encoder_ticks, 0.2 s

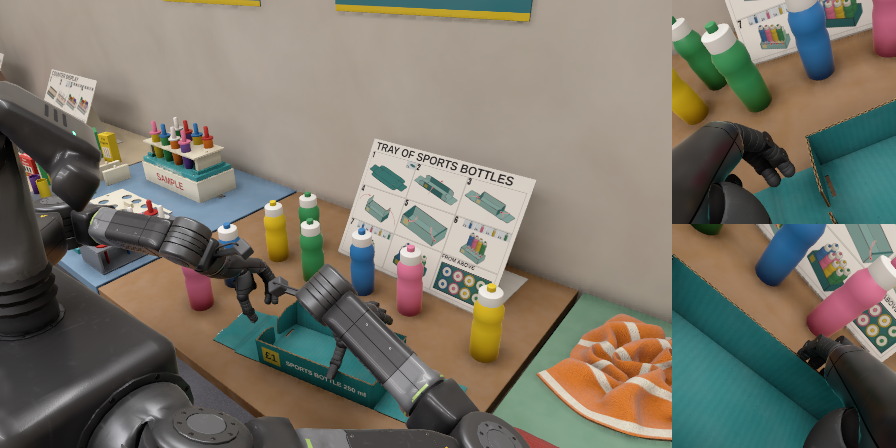R joints 66 33 -67 119 38 -91 63, 464 -71 49, -1 -1 -100, 98 18 -1, 96, tips 15 -32 110, 21 125 110, 4 126 111, -13 123 111, -29 118 91. L joints 82 50 -82 131 45 -83 99, 438 128 77, 3 -25 -97, -98 -22 3, 47, tips 15 -16 125, 24 -78 125, 6 -78 125, -10 -40 66, -21 -39 60. Torso joints 242. Base. Camera -103 -510 699, 68 56 -48, 61 -79 -4
2796,2422,1287,3403,2476,1010,2763,96,15,-32,110,21,125,110,4,126,111,-13,123,111,-29,118,91,2978,2620,1110,3541,2564,1106,3176,47,15,-16,125,24,-78,125,6,-78,125,-10,-40,66,-21,-39,60,242,0,0,2048

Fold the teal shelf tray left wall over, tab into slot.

2795,2423,1286,3403,2474,1011,2764,96,15,-30,111,21,125,111,4,126,111,-13,121,112,-29,118,91,2934,2599,1089,3524,2508,1105,3215,47,15,-16,125,24,-78,125,6,-78,125,-10,-41,66,-21,-39,60,242,0,0,2048
